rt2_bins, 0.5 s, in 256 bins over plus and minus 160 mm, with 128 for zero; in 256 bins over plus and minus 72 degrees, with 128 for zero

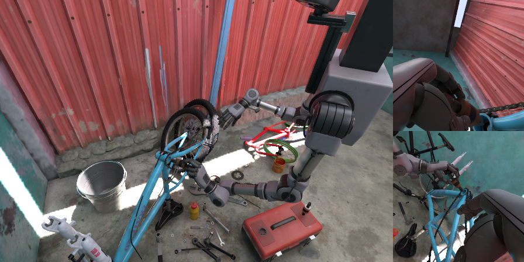R 441 -111 552, 31 32 -89, 23 89 40, 96, tips 15 -12 123, 26 105 124, 5 106 125, -16 106 122, -40 102 103. L 521 269 545, 100 -2 -1, -1 4 -100, 24, tips 14 -29 123, 22 -68 124, 5 -69 124, -12 -42 56, -28 -40 52. Base. Camera 174 877 1335, 33 -70 -64, -90 -44 1

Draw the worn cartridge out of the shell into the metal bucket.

0 128 128 128 128 128 128 0 128 128 128 128 128 128 128 128 128 128 128 128 128 128 128 109 111 135 161 136 123 230 129 128 128 128 128 128 128 128 128 128 127 128 128 127 127 128 128 128
